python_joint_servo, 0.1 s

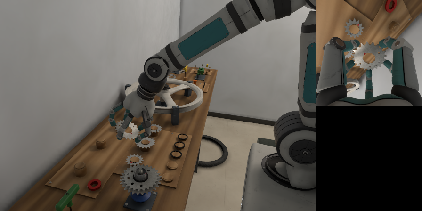R joints -4 0 126 -1 28 19, 555 30 140, 43 2 -90, 87 -27 41, 85, tips 0 -51 147, 48 -15 147, 29 41 147, -30 41 147, -48 -16 146. Torso joints 565. Camera 200 604 553, 35 -83 -44, -91 -40 2
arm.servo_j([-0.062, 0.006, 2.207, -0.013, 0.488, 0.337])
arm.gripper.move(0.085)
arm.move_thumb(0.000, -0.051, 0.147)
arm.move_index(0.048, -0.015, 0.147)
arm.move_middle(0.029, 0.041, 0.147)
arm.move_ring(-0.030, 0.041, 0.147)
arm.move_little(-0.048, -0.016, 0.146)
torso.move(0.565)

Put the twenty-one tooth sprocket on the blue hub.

arm.servo_j([-0.156, -0.046, 2.239, 0.003, 0.586, 0.280])
arm.gripper.move(0.070)
arm.move_thumb(0.000, -0.048, 0.146)
arm.move_index(0.045, -0.014, 0.146)
arm.move_middle(0.028, 0.038, 0.146)
arm.move_ring(-0.028, 0.038, 0.146)
arm.move_little(-0.045, -0.014, 0.146)
